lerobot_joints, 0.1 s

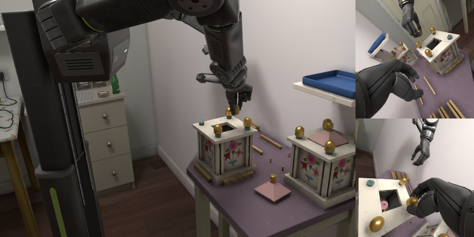R joints 108 26 -136 113 35 -10 65, 449 -2 223, 3 12 -99, 39 91 12, 18, tips 13 25 104, 20 55 105, 5 55 105, -8 35 47, -18 34 43. L joints 96 67 -118 108 109 -35 -39, 468 230 221, 0 0 -100, -42 91 0, 25, tips 12 -20 104, 20 -58 105, 5 -58 105, -8 -33 55, -18 -33 50. Torso joints 850. Base. Camera 352 -877 555, -8 92 -37, 100 6 -6
{"right_j1.pos": 107.9, "right_j2.pos": 26.2, "right_j3.pos": -136.5, "right_j4.pos": 113.2, "right_j5.pos": 35.4, "right_j6.pos": -9.8, "right_j7.pos": 65.1, "right_grip.pos": 22, "right_thumb_x.pos": 13.0, "right_thumb_y.pos": 25.0, "right_thumb_z.pos": 104.0, "right_index_x.pos": 19.8, "right_index_y.pos": 55.4, "right_index_z.pos": 104.6, "right_middle_x.pos": 5.1, "right_middle_y.pos": 54.8, "right_middle_z.pos": 104.7, "right_ring_x.pos": -8.2, "right_ring_y.pos": 34.6, "right_ring_z.pos": 47.5, "right_little_x.pos": -18.3, "right_little_y.pos": 34.5, "right_little_z.pos": 43.1, "left_j1.pos": 95.5, "left_j2.pos": 66.6, "left_j3.pos": -117.7, "left_j4.pos": 108.2, "left_j5.pos": 108.6, "left_j6.pos": -35.2, "left_j7.pos": -38.5, "left_grip.pos": 31, "left_thumb_x.pos": 12.3, "left_thumb_y.pos": -20.3, "left_thumb_z.pos": 104.2, "left_index_x.pos": 19.8, "left_index_y.pos": -57.9, "left_index_z.pos": 105.1, "left_middle_x.pos": 4.9, "left_middle_y.pos": -57.8, "left_middle_z.pos": 105.0, "left_ring_x.pos": -8.0, "left_ring_y.pos": -33.4, "left_ring_z.pos": 55.0, "left_little_x.pos": -18.0, "left_little_y.pos": -32.9, "left_little_z.pos": 49.9, "t1.pos": 850.3, "forward.pos": 0.0, "left.pos": 0.0, "turn_left.pos": 0.0}

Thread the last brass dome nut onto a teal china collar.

{"right_j1.pos": 106.7, "right_j2.pos": 21.2, "right_j3.pos": -132.6, "right_j4.pos": 121.0, "right_j5.pos": 34.9, "right_j6.pos": -21.0, "right_j7.pos": 68.5, "right_grip.pos": 3, "right_thumb_x.pos": 13.9, "right_thumb_y.pos": 37.9, "right_thumb_z.pos": 100.1, "right_index_x.pos": 18.9, "right_index_y.pos": 48.8, "right_index_z.pos": 103.0, "right_middle_x.pos": 4.9, "right_middle_y.pos": 48.7, "right_middle_z.pos": 102.1, "right_ring_x.pos": -8.3, "right_ring_y.pos": 34.3, "right_ring_z.pos": 48.1, "right_little_x.pos": -18.0, "right_little_y.pos": 34.5, "right_little_z.pos": 43.1, "left_j1.pos": 95.6, "left_j2.pos": 66.7, "left_j3.pos": -117.7, "left_j4.pos": 108.3, "left_j5.pos": 108.5, "left_j6.pos": -35.3, "left_j7.pos": -38.4, "left_grip.pos": 31, "left_thumb_x.pos": 13.0, "left_thumb_y.pos": -19.6, "left_thumb_z.pos": 104.2, "left_index_x.pos": 19.8, "left_index_y.pos": -57.8, "left_index_z.pos": 105.1, "left_middle_x.pos": 4.9, "left_middle_y.pos": -57.9, "left_middle_z.pos": 105.0, "left_ring_x.pos": -8.0, "left_ring_y.pos": -33.4, "left_ring_z.pos": 55.0, "left_little_x.pos": -17.8, "left_little_y.pos": -33.0, "left_little_z.pos": 49.9, "t1.pos": 849.8, "forward.pos": 0.1, "left.pos": 0.0, "turn_left.pos": 0.0}
